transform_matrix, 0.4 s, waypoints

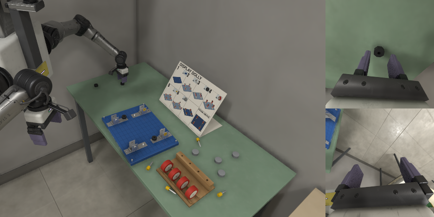R 311 -323 473, 0 0 -100, 0 -100 0, 94. L 294 643 49, 0 0 -100, -73 69 0, 45. Base. Camera 710 -853 1052, -5 77 -63, 99 12 6
right matrix: 1.000 0.001 0.000 0.311 0.001 -1.000 -0.001 -0.323 0.000 0.001 -1.000 0.473; gripper: 0.094
left matrix: -0.687 -0.727 -0.001 0.294 -0.727 0.687 0.002 0.643 -0.001 0.002 -1.000 0.049; gripper: 0.045
base: 0.000 0.000 0.000

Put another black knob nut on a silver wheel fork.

left matrix: -0.656 -0.755 -0.001 0.295 -0.755 0.656 0.001 0.640 0.000 0.002 -1.000 0.023
